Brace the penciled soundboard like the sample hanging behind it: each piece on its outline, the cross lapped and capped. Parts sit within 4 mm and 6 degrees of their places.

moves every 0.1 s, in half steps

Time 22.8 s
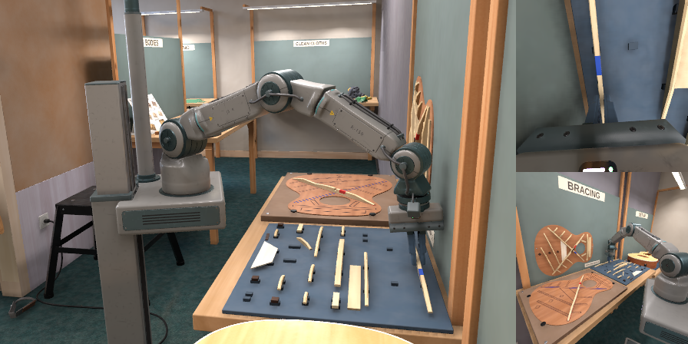C514 R588614493511599496403512521007e515522542

R502482500
R500460502
R501442512500504500500
R498438529500508502500
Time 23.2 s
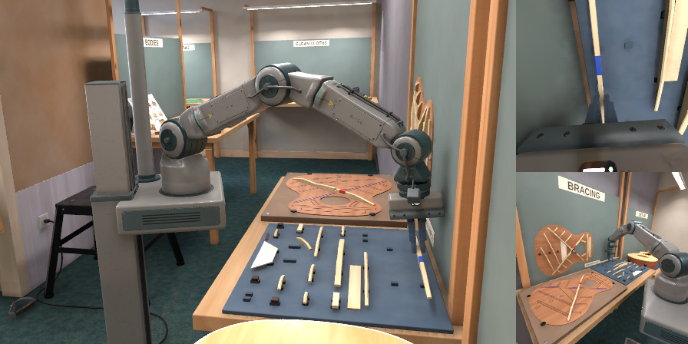C514 R587605495511599496403511523007e514518544

R494448557500512502500
R491460580501514504500
R487472599501514504500e496436566
R487484607501516504500e495440571
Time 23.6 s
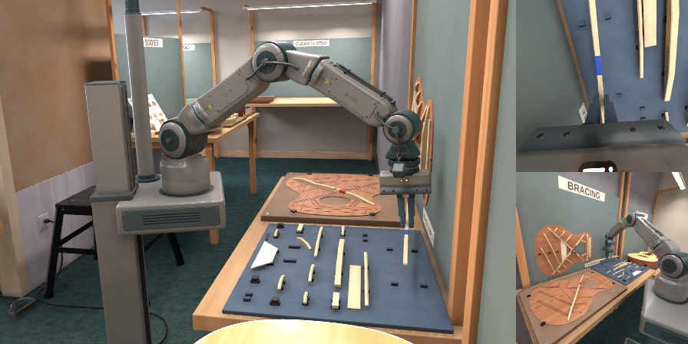C514 R585598513509600496406510532007e512505554

R486492614503518503500e495448569
R486496614503516503500
R486498612501516504500
R488498613501516504500
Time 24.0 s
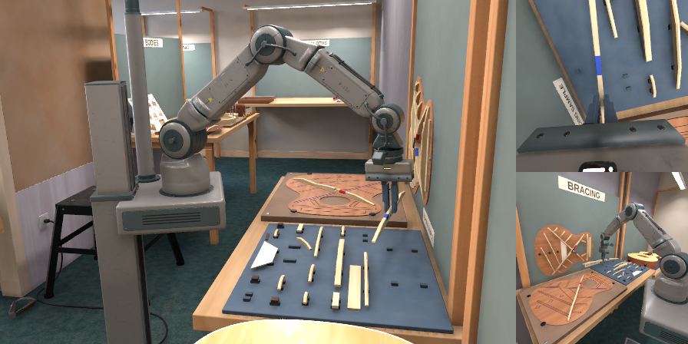C514 R582597537507600496411508544007e511494569

R488500613502516502500
R486500614502516502500
R486498614501518504500
R488498613501518504500
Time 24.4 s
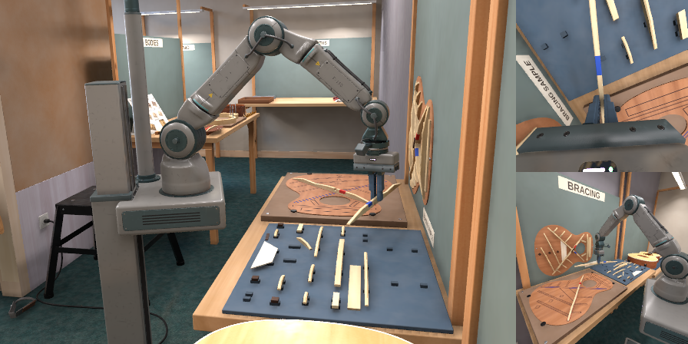C514 R580597561505600496417506555007e509488582

R488500613503516503500
R486498614502516502500
R486498614502516502500
R488498613502516502500
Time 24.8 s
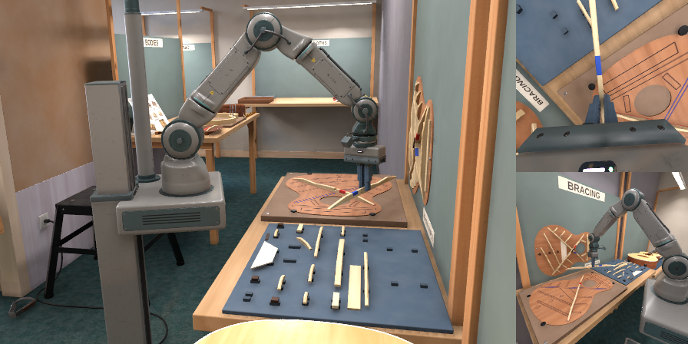C514 R577597586503600497424504565007e507485594

R488500613503516503500
R488500613503516503500
R488500613500516502500e491500561
R488500611500516502500e492502563
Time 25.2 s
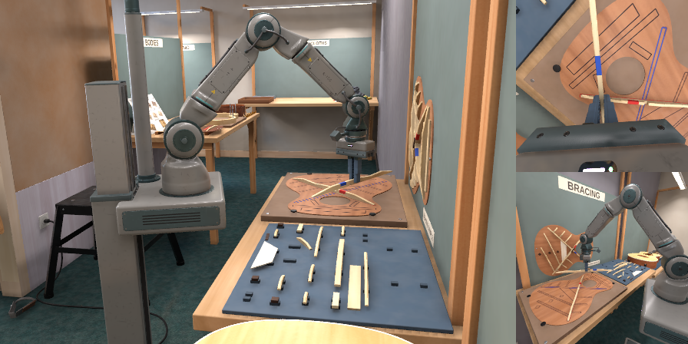C514 R574597610502600498432503574007e505484607

R486506614502516502500
R487512609502516502500
R490520594502516502500
R493526579502512502500
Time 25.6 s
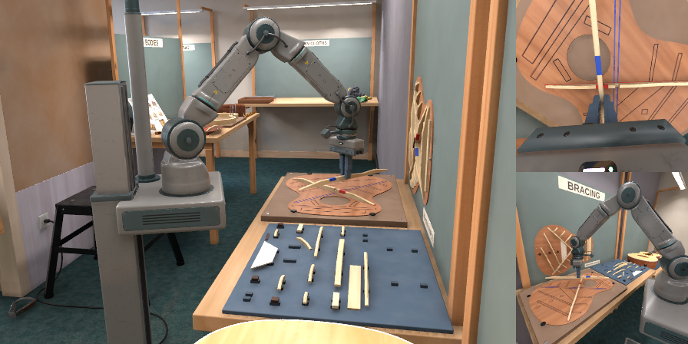C514 R572600632500600500442501581007e504486618

R494526557502508502500
R494524538502506500500
R497516523502504500500
R498510511500504500500
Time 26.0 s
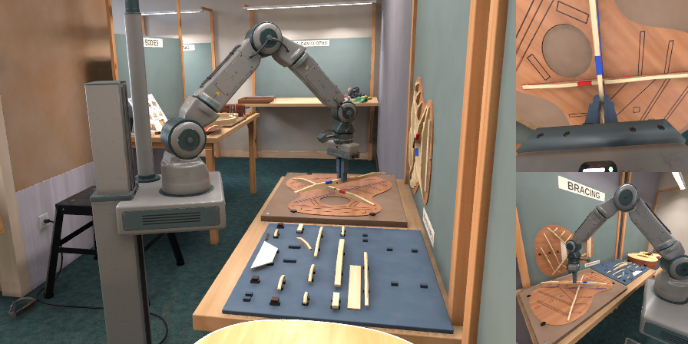C514 R571604640500600501445499583007e506489623

R501504504500502500500
hold
hold
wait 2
R500508500
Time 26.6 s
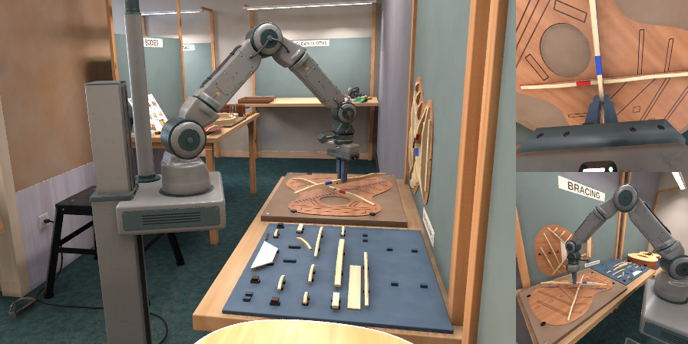C514 R571605640500600501445500584007e506490623

R502516502500498498500
R502520502
R500520500498500498500
R498518498
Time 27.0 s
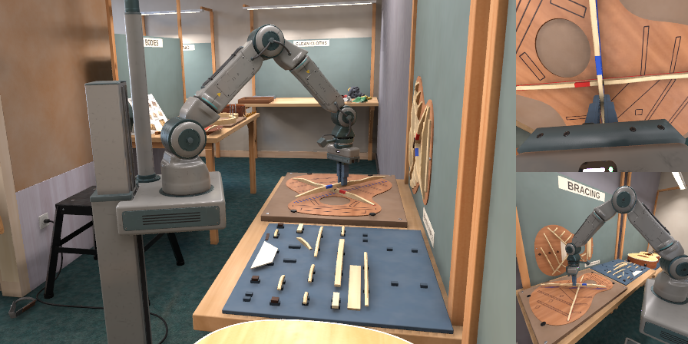C514 R571609640501600500445501583007e507492625

R498514500
R500512500
R500512500
R500510500
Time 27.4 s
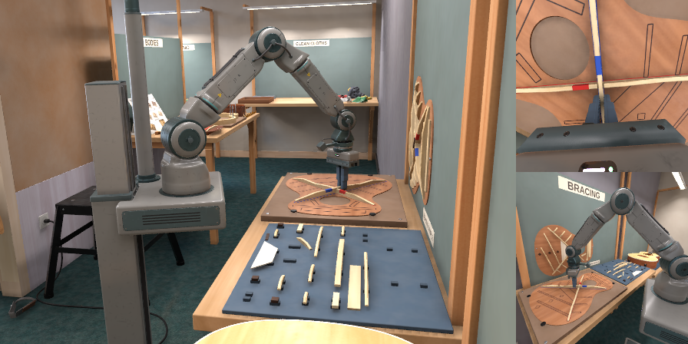C514 R571612640501600499445501583007e508493625

R500508500
R500508500
R500510500
hold
hold
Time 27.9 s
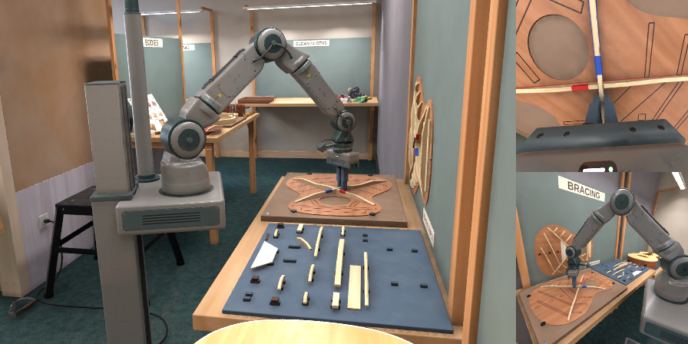C514 R571612640502600500445501583007e509493625

R500508500500500500540
R500504500500500500540
R500504500500500500540
R500498498500500500512
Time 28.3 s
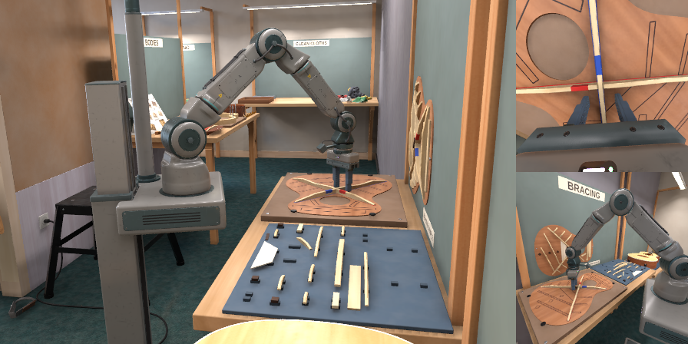C514 R571613640501600500445501583052e509494625

hold
R500500500
hold
hold
hold
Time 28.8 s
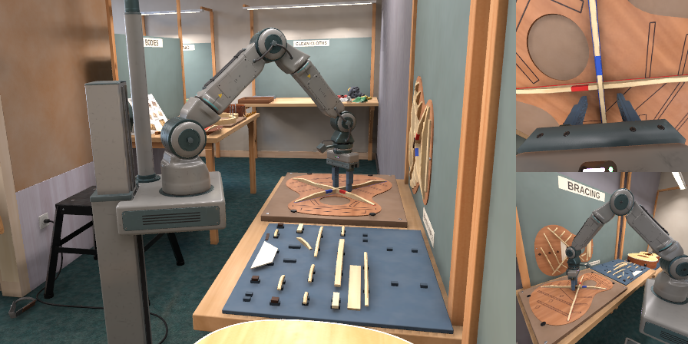C514 R571613640501600500445501583054e509494625

R500480500
R500458498500498500500
R493444487500496500500
R486444472500492500500
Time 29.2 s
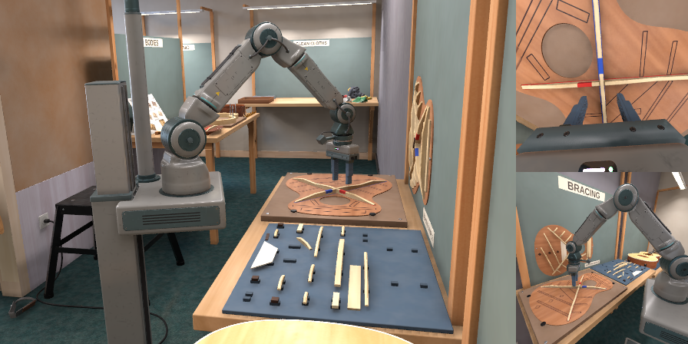C514 R570604638501600500443501582054e506490624

R474452448500488500500
R464464428500486500500
R454476414500486500500
R453486410500486500500
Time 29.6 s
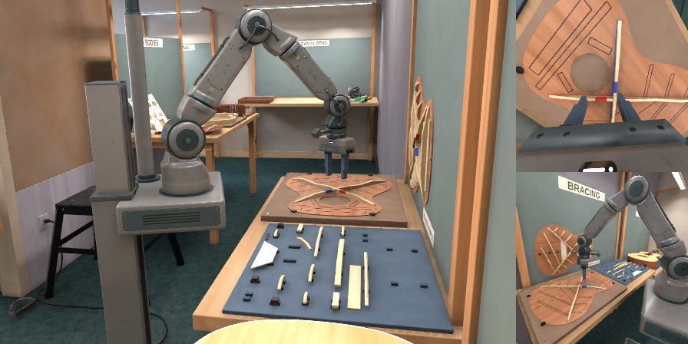C514 R562597623502600500435501576054e498481614

R451494408500486502500
R451498406500484502500
R451500406500484500500
R451500406500484500500
